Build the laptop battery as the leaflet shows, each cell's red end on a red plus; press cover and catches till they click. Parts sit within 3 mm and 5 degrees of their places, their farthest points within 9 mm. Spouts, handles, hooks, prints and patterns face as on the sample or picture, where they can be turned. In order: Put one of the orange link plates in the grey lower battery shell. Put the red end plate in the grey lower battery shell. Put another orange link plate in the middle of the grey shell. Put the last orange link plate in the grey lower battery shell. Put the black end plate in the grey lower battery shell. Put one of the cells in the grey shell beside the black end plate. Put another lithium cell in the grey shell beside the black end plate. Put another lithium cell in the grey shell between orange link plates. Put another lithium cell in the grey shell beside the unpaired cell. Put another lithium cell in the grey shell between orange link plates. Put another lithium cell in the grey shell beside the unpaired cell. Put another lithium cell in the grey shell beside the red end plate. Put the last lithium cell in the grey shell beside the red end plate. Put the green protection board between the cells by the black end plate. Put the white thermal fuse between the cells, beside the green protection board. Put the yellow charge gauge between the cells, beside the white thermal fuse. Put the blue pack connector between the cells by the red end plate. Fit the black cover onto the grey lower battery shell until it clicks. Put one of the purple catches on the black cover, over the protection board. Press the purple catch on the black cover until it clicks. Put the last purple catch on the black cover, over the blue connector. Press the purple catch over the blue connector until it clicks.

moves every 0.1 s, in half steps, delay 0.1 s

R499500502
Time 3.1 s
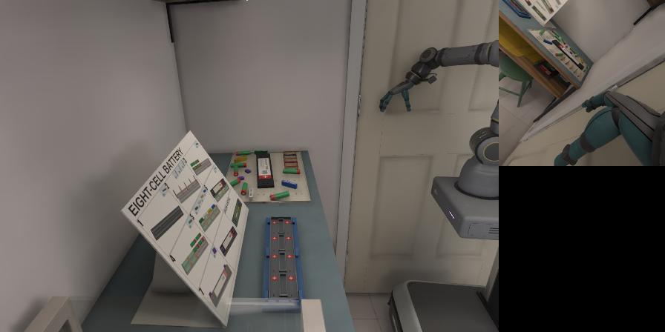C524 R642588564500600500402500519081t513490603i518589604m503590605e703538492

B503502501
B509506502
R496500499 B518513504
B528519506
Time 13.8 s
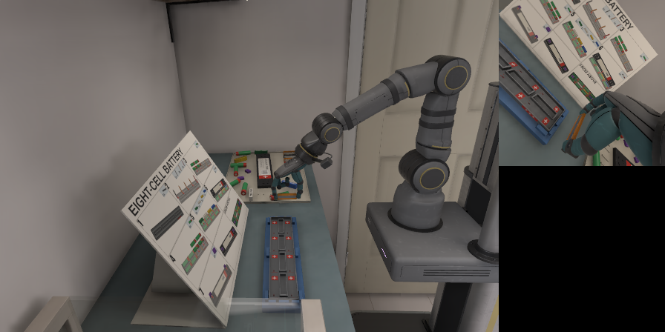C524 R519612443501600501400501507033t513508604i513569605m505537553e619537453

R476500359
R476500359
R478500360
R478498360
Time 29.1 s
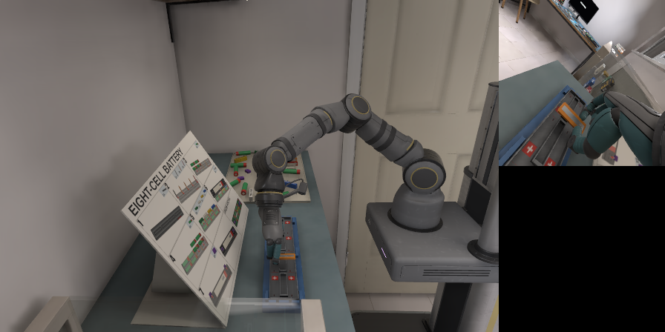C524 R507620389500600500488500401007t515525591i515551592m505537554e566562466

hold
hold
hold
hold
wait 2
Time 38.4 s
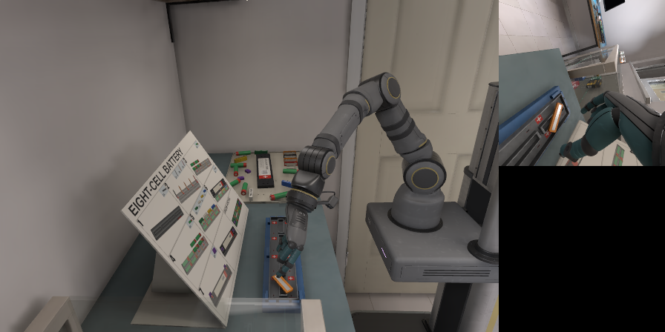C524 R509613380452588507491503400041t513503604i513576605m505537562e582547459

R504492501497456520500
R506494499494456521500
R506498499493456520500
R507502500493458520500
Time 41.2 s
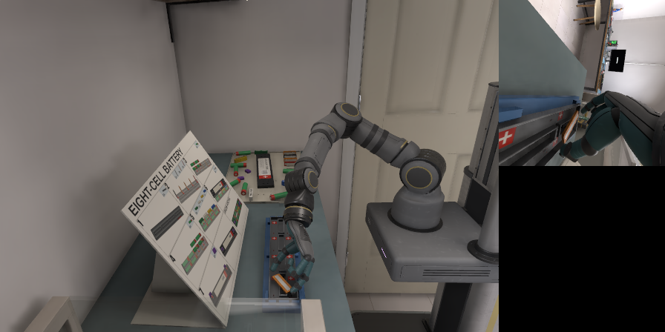C524 R511624378438571466548500412041t513503604i513576605m505537562e566571481

R499508502
hold
hold
hold
R499502502t500505500i500495500
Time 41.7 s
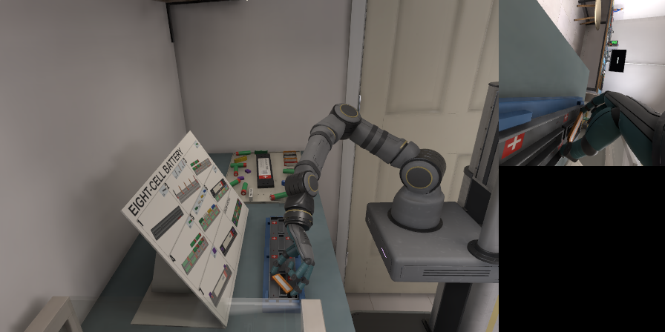C524 R511626378438571466548500412041t513503604i513576605m505537562e565572481

hold
Ri500494500
R500500500t500504500i500495500
Rt500500501i500499500
Rt500505500i500495500m500500499
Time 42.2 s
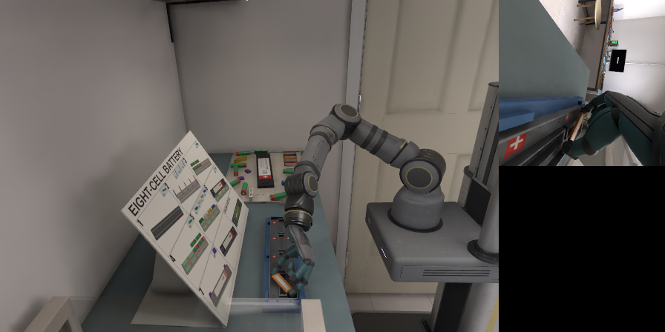C524 R511626378438571466548500412035t513507604i513571605m505537562e565572481

Rt501510500i501490500m500500497
Rt501513499i501488499
R500490503i501488499m500500497
R500480503t501513499i501487499m500500497
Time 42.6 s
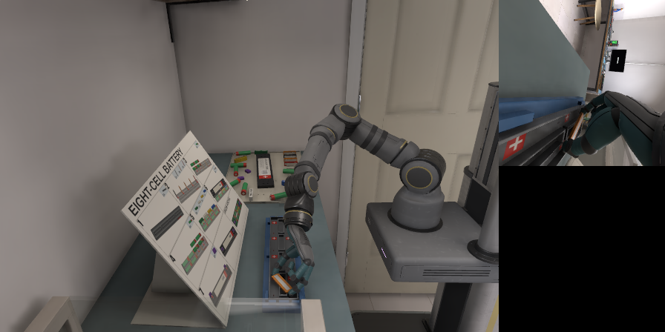C524 R511626378438571466548500412033t512508605i513570605m505537560e565572481

R500466500
R500456500m500500497
R500454500
R499456502
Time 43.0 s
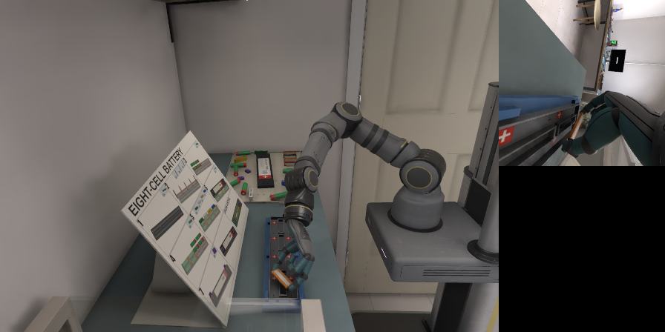C524 R511622378438571466548500412033t513508605i513570605m505537557e566571481

R499470502m500500498
hold
R502494501
Rm500501498
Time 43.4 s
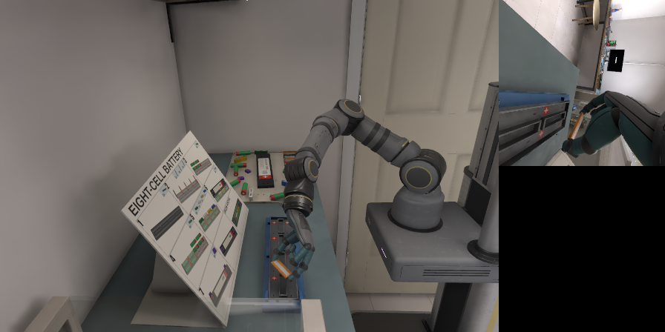C524 R511616378438571466548500412033t513508605i513570605m505537555e567569481

hold
hold
R499494502503510492500
R498488503506522485500
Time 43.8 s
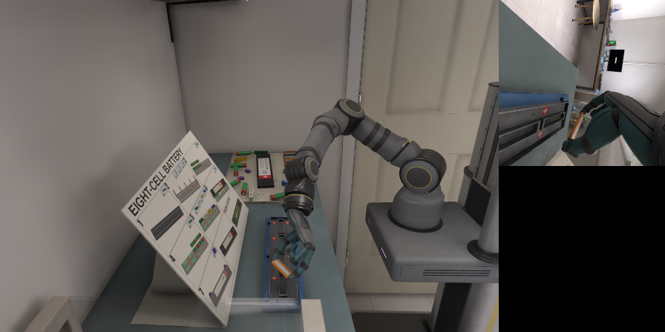C524 R511616378438571466548500412033t513508605i513570605m505538553e568569481

R498486503510532477500
R499486502509538474500
R499488502509540472500
R499488502508540473500
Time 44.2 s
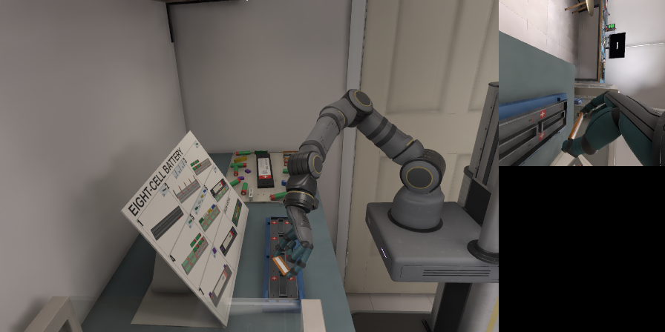C524 R511615379443580481532500405033t513508605i513570605m505538553e571561476

R498490503506540472500
R496490502506540472500
R496490502503540472500
R498490503502540471500
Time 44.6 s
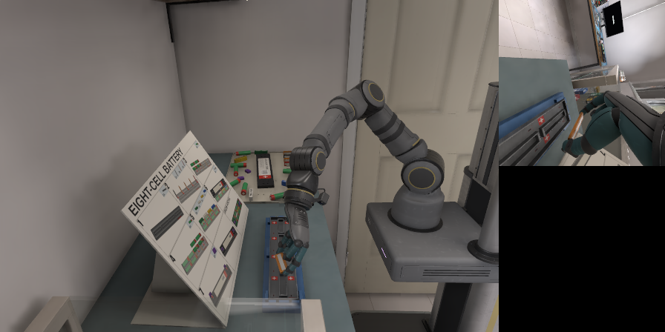C524 R511614380454589496509500400033t513508605i513570605m505538553e575554468

R496492505499540472500
R495492506497540470500
R495494506496540472500
R497494508493540472500
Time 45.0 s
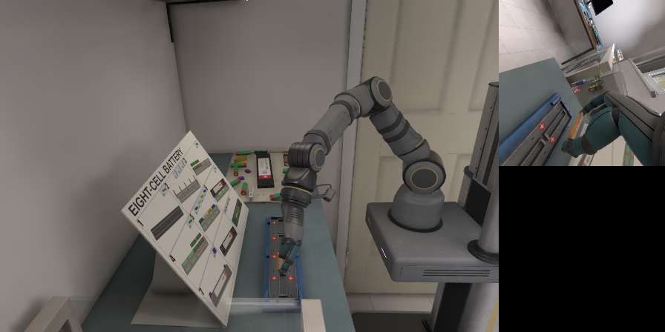C524 R511613380469595504486500401033t513508605i513570605m505538553e578551462

R497494508493540472500
R496496509491538473500
R496496509491538473500
R496496509488540473500
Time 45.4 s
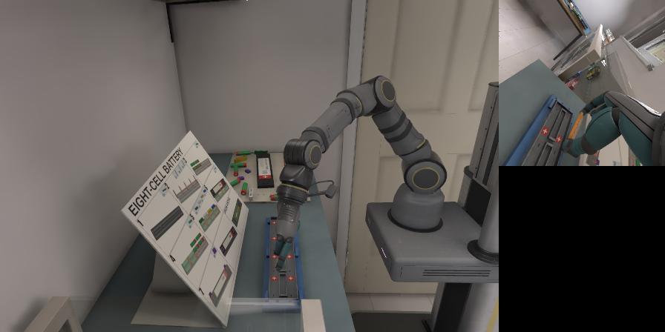C524 R511612381486599505464500407033t513508605i513570605m505538553e579549459

R496496512487540475500
R496498512485540476500
R497498510485540476500
R496500512483540477500
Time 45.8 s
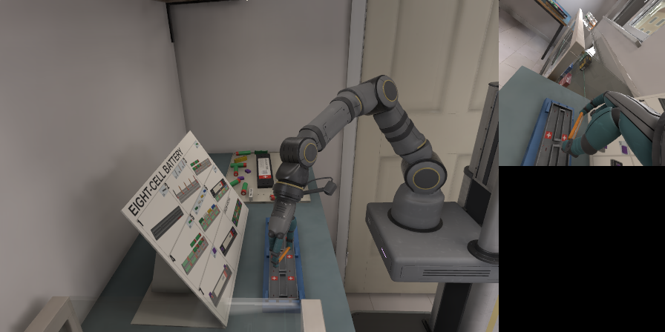C524 R511612383501600499444500417033t513508605i513570605m505538553e579549458

R497500510481540478500
R498500513480540480500
R498500513480538480500
R498500513477538480500
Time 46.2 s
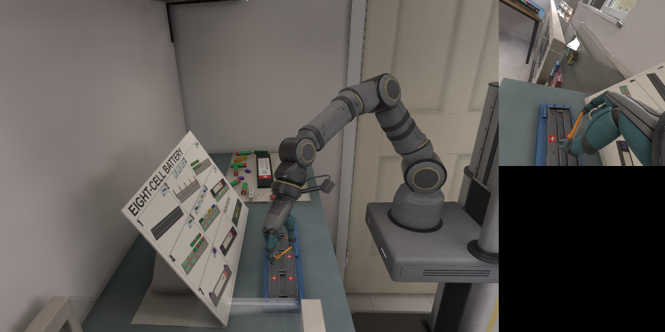C524 R511612384512598487427500432033t513508605i513570605m505538553e581548458

R498502513476540482500
R500502513475540483500
R500504513475540486500
R500504513474540488500
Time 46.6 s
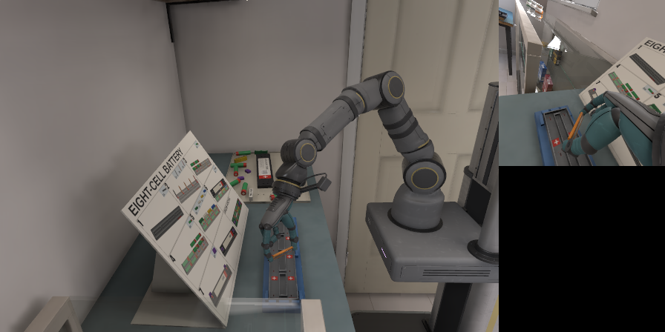C524 R511612385518594471413501450033t513508605i513570605m505538553e584546459

R500506513474540488500
R502506511473540489500
R502506511473538492500
R502508511472540494500
